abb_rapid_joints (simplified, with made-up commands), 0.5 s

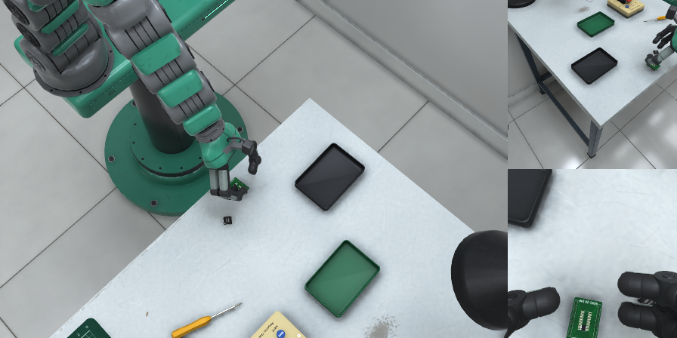R joints -6 3 1 36 24 -2 51, 565 -164 912, 55 4 -84, 30 -94 15, 39, tips 0 -31 133, 12 25 130, -12 25 130. L joints 29 -6 23 34 1 14 26, 444 191 1142, 57 -52 -64, -67 -74 0, 126, tips 0 75 145, 12 -74 147, -12 -74 147. Camera 884 -450 1963, -29 28 -92, 71 70 -1
T_ROB_R: MoveAbsJ [-6.1,2.8,0.7,35.7,24.3,-1.6,50.8], v10, fine, tool0;
T_ROB_R: g_MoveTo 39.1;
T_ROB_R: Set_thumb [0.0,-31.3,132.6];
T_ROB_R: Set_index [11.5,24.8,129.7];
T_ROB_R: Set_middle [-11.5,24.8,129.7];
T_ROB_L: MoveAbsJ [28.6,-6.2,22.9,33.9,1.4,14.0,25.6], v10, fine, tool0;
T_ROB_L: g_MoveTo 126.1;
T_ROB_L: Set_thumb [0.0,75.2,145.4];
T_ROB_L: Set_index [11.5,-74.1,146.5];
T_ROB_L: Set_middle [-11.5,-74.1,146.5];

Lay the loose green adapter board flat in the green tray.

T_ROB_R: MoveAbsJ [-6.5,3.2,1.1,35.8,24.3,-2.2,50.8], v20, fine, tool0;
T_ROB_R: g_MoveTo 37.4;
T_ROB_R: Set_thumb [0.0,-27.8,129.4];
T_ROB_R: Set_index [11.5,26.4,130.4];
T_ROB_R: Set_middle [-11.5,26.4,130.4];
